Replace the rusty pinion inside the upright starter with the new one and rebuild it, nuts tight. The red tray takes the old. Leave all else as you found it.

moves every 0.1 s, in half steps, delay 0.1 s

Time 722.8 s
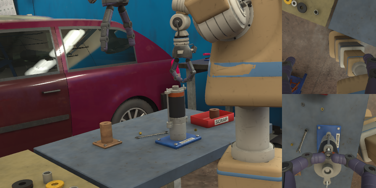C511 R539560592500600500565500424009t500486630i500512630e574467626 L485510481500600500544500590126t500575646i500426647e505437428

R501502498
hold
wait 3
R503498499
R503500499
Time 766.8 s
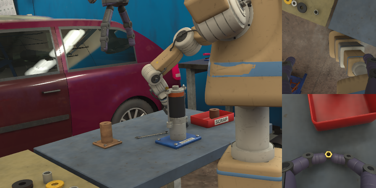C511 R543617634546587517534500406006t500487630i500510631e548520607 L485510481500600500544500590126t500575646i500426647e505437428

Rt500494500i500506500
Rt500492500i500510500
Rt500492501i500510500
Ri500508500
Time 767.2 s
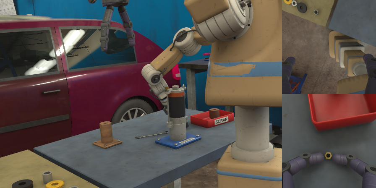C511 R543617634546587517534500406019t500481629i500517630e548520607 L485510481500600500544500590126t500575646i500426647e505437428

Rt500496501i500505500
hold
Rt500501501i500499501
Rt500505500i500497500
hold
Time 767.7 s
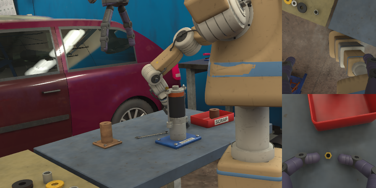C511 R542617634546587517534500406028t500477630i500522630e548520607 L485510481500600500544500590126t500575646i500426647e505437428

R505492498t500504499i500497499
R504484499
R504480499i500498499
R505482498t500501500i500498499
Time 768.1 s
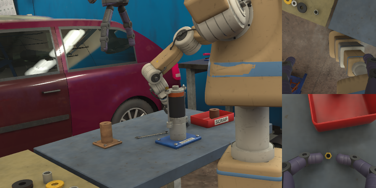C511 R543615634546587517534500406020t500482629i500519629e548517609 L485510481500600500544500590126t500575646i500426647e505437428

R503486497t500498500i500499500
Rt500498501i500501501
Ri500501502
hold
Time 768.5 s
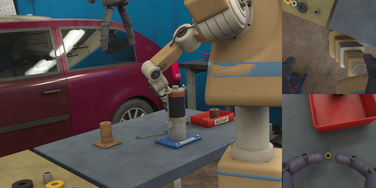C511 R543613634546587517534500406021t500481630i500519631e549516610 L485510481500600500544500590126t500575646i500426647e505437427

R504498499
R504498499496494505500
R504498499493486513500
R504498499494484517500
R505498498494484517500
